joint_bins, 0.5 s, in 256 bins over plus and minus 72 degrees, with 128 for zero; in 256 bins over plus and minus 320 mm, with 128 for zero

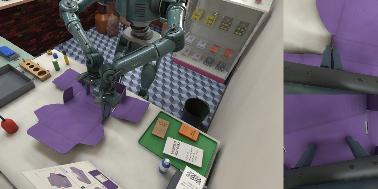R joints 85 0 -110 65 82 -65 70, 542 32 817, 21 0 -98, -1 -100 0, 80. L joints 88 22 -107 62 87 -63 42, 632 164 859, 25 0 -97, -1 -100 -1, 3. Torso joints 380. Base. Camera 977 467 1495, -62 -25 -74, -45 89 8

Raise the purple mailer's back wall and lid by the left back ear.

128 128 128 128 128 128 128 186 132 145 120 170 96 141 165 9 128 128 128 128
